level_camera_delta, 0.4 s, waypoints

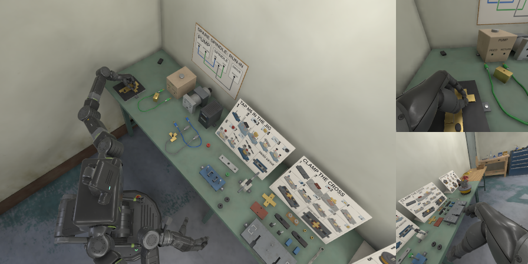R 107 1113 139, 55 63 55, 73 -4 -68, 96, tips 15 -12 123, 21 106 124, 4 106 125, -13 107 122, -28 104 102. L -306 1389 1087, 49 82 -30, -58 4 -81, 0, tips 15 -36 125, 16 -57 126, 7 -45 63, -10 -43 56, -22 -42 51. Base. Camera 2282, 9 87 48, 99 -10 0

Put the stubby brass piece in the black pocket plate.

R500501500500500501500 L500498500500500500502t500502500i500498500m500500500r500500500l501500500 B500500499
